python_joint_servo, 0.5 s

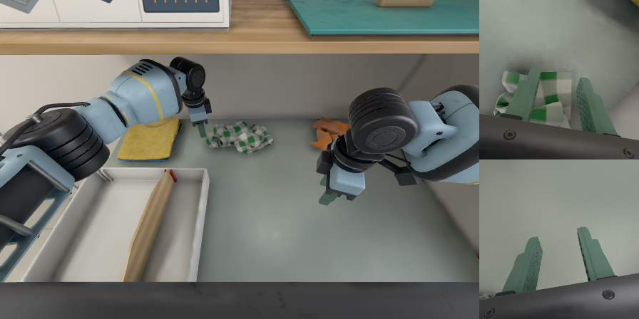R joints 110 50 -82 128 87 -96 6, 400 -201 899, 0 -1 -100, -95 32 0, 40. L joints 108 11 -81 46 76 -84 -39, 682 134 833, 8 0 -100, 96 29 8, 40. Torso joints 383. Base. Head 0 52. Camera 198 -1 1278, 61 0 -79, 0 -100 0
right.servo_j([1.925, 0.877, -1.423, 2.230, 1.515, -1.667, 0.098])
right.gripper.move(0.040)
left.servo_j([1.892, 0.191, -1.417, 0.804, 1.318, -1.465, -0.674])
left.gripper.move(0.040)
torso.move(0.383)
base.move(0.000, 0.000, 0.000)
head.move(0.000, 0.909)

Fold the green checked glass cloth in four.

left.servo_j([1.864, 0.159, -1.372, 0.717, 1.343, -1.414, -0.632])
left.gripper.move(0.037)
